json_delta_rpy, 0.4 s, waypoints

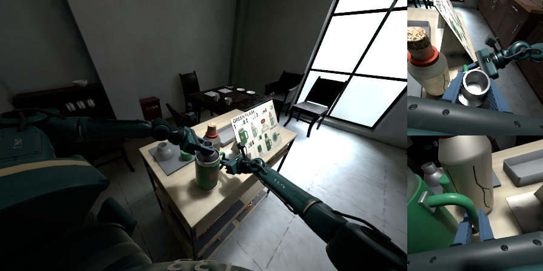R 564 235 947, 26 83 -49, 95 -30 -1, 13. L 474 265 1086, 63 -53 -57, -64 -77 -1, 44. Base. Head 33 35. Camera 103 48 1446, 69 45 -58, 55 -84 0

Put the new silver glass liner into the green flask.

{"right": {"position": {"x": -0.6, "y": -0.2, "z": 0.4}, "rotation": {"roll": 0.0, "pitch": 0.0, "yaw": 0.1}, "grip": 0.00}, "left": {"position": {"x": 0.0, "y": -0.1, "z": 0.0}, "rotation": {"roll": 0.4, "pitch": -0.1, "yaw": 0.0}, "grip": 0.57}, "base": {"forward": 0.2, "left": 0.0, "turn_left": 0.0}}
